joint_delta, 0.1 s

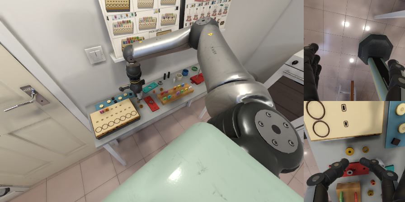R joints 104 42 -118 98 -69 5 153, 558 -261 109, 6 -1 -100, 99 -13 6, 19, tips 0 -19 145, 23 103 129, 0 18 147, -23 103 129. L joints -9 122 16 134 -69 25 -124, 368 365 260, 0 0 -100, 0 -100 0, 126, tips 0 76 145, 23 -74 147, 0 -74 147, -23 -74 147. Torso joints 739. Base. Head -37 51. Camera 116 -45 661, 50 -39 -77, -61 -80 0

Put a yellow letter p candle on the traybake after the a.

R514593488525489489433501t500500500i500499500m500500500r500499500 L500501501500500500501500 B500500500
